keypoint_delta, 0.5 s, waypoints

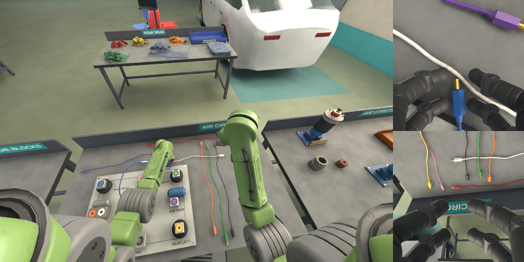R 138 504 355, 9 88 46, -100 8 4, 19, tips 18 -18 147, 18 18 147, -18 17 147, -18 -17 147. L -201 863 436, -14 97 20, 81 0 58, 19, tips 18 18 146, 18 -17 147, -18 -18 147, -18 18 146. Base. Camera 888, 0 78 63, 100 0 0

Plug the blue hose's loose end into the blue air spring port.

R500500499504499500495500501t500500500i500500500m500500500r500500500 L500505500504500503497500498i500500500m500514497r500488498 B500500500
